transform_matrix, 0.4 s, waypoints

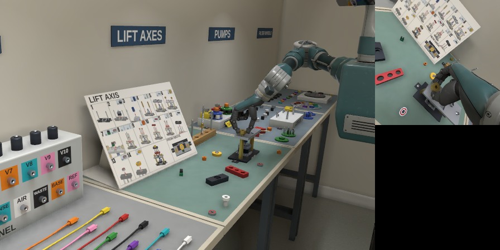R 432 -35 121, -2 -1 -100, 97 23 -2, 21, tips 15 29 124, 23 65 125, 7 66 125, -10 40 63, -21 39 57. Base. Camera -11 1234 504, 45 -85 -27, -87 -48 5
matrix: -0.233 0.972 -0.017 0.432 0.973 0.232 -0.013 -0.035 -0.009 -0.019 -1.000 0.121; gripper: 0.021; thumb: 0.015 0.029 0.124; index: 0.023 0.065 0.125; middle: 0.007 0.066 0.125; ring: -0.010 0.040 0.063; little: -0.021 0.039 0.057
base: 0.000 0.000 0.000

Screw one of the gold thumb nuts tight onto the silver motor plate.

matrix: -0.765 0.644 -0.008 0.432 0.644 0.765 -0.010 -0.036 0.000 -0.012 -1.000 0.119; gripper: 0.004; thumb: 0.014 0.043 0.120; index: 0.022 0.056 0.123; middle: 0.006 0.058 0.123; ring: -0.010 0.041 0.059; little: -0.021 0.040 0.054
